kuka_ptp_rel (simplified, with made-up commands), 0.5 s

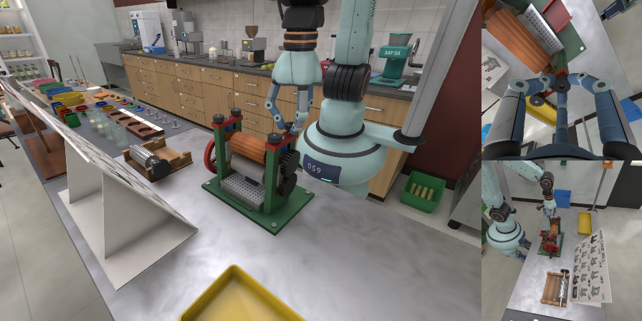R joints -6 -7 117 -1 60 -105, 340 36 230, -1 0 -100, -36 93 0, 22, tips 0 -19 146, 17 9 146, -16 10 146. Torso joints 208. Base. Camera 751 278 424, -61 -59 -52, -69 72 -1

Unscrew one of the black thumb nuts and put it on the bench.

PTP_REL {A1 -0.10, A2 -0.58, A3 -0.87, A4 -0.16, A5 1.40, A6 -45.55}
GRIP(7.4)
